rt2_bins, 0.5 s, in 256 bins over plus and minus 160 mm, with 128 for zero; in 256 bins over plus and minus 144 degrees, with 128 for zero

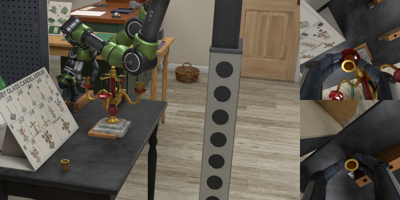R 630 -208 768, 0 0 -100, -51 -86 0, 16, tips 0 -16 144, 12 17 146, -12 17 146. L 458 -6 959, 0 4 -100, -55 -83 -3, 37, tips 0 28 145, 12 -27 146, -12 -27 146. Base. Camera -165 1730 1491, 19 -93 -32, -98 -21 3

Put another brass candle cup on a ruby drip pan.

0 102 136 182 129 128 131 252 128 128 128 128 128 128 128 128 128 128 128 134 128 128 128 179 128 128 128 128 128 128 128 128 128 128 128 128
